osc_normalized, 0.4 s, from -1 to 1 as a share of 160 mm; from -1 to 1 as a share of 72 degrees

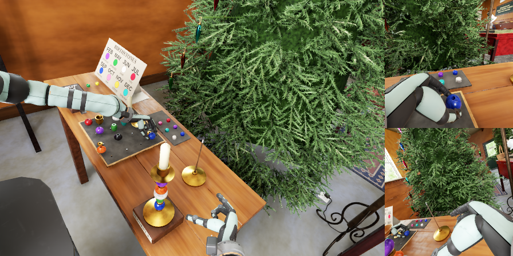R 433 -174 184, 0 93 -37, 100 0 0, 61, tips 13 -11 103, 13 89 104, 5 36 63. L 543 240 34, 12 -66 -75, -98 -18 0, 14, tips 13 -21 104, 13 -57 105, 5 -37 54. Base. Camera 172 -323 662, 56 52 -64, 76 -63 15

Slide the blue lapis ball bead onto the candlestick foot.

[0.000, 0.000, 0.000, 0.000, 0.000, 0.000, -0.50, 0.000, 0.000, 0.000, 0.000, 0.000, 0.000, 0.000, 0.000, 0.000, 0.035, -0.273, 0.308, 0.000, 0.000, 0.000, 1.00, 0.000, 0.000, 0.000, 0.000, 0.000, 0.000, 0.000, 0.000, 0.000, 0.000, 0.000, 0.000]
